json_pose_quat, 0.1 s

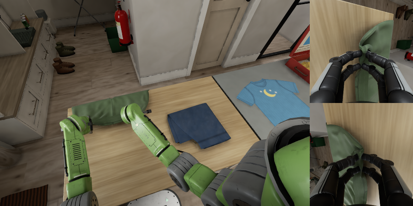R 582 -23 886, 49 -8 -87, -87 -2 -49, 0, tips 18 -9 144, 18 7 143, -18 7 143, -18 -9 144. L 584 260 885, 49 8 -87, 87 -2 49, 0, tips 19 10 145, 18 -6 142, -18 -8 143, -18 8 144. Base. Camera 105 -17 1647, 57 -15 -81, -25 -97 0
{"right": {"position": [0.582, -0.023, 0.886], "rotation": [0.153, -0.683, 0.683, -0.209], "gripper": 0.000, "thumb": [0.018, -0.009, 0.144], "index": [0.018, 0.007, 0.143], "middle": [-0.018, 0.007, 0.143], "ring": [-0.018, -0.009, 0.144]}, "left": {"position": [0.584, 0.260, 0.885], "rotation": [0.152, 0.682, 0.683, 0.210], "gripper": 0.000, "thumb": [0.019, 0.010, 0.145], "index": [0.018, -0.006, 0.142], "middle": [-0.018, -0.008, 0.143], "ring": [-0.018, 0.008, 0.144]}, "base": [0.000, 0.000, 0.000]}

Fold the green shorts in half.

{"right": {"thumb": [0.018, 0.020, 0.125], "index": [0.018, -0.031, 0.115], "middle": [-0.018, -0.031, 0.114], "ring": [-0.018, 0.032, 0.113]}, "left": {"position": [0.584, 0.260, 0.886], "thumb": [0.019, -0.019, 0.125], "index": [0.018, 0.031, 0.115], "middle": [-0.018, 0.031, 0.114], "ring": [-0.018, -0.032, 0.113]}}
